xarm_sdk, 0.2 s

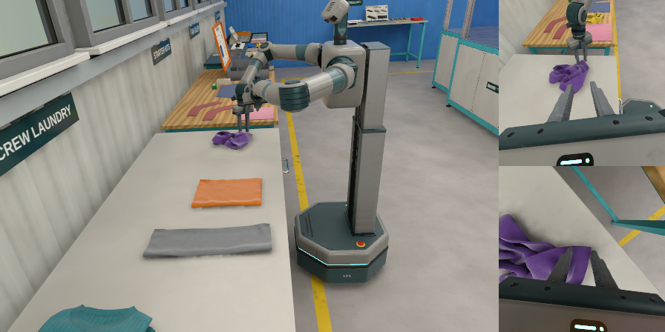R 583 -247 818, 3 3 -100, -78 -62 -4, 42. L 499 89 1067, 20 -75 -63, -97 -25 0, 39. Base. Camera 394 1830 1632, 7 -89 -46, -100 -5 -6
right.set_servo_cartesian([583.3, -247.4, 818.4, -177.6, 0.1, -51.8])
right.set_gripper_position(280)
left.set_servo_cartesian([498.7, 89.0, 1067.3, -179.9, -51.0, -75.5])
left.set_gripper_position(260)
base.move(0.0, 0.0, 0.0)

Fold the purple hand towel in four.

right.set_servo_cartesian([583.3, -247.2, 815.5, -177.6, 0.1, -51.8])
left.set_servo_cartesian([498.7, 89.1, 1067.2, -179.9, -51.0, -75.6])
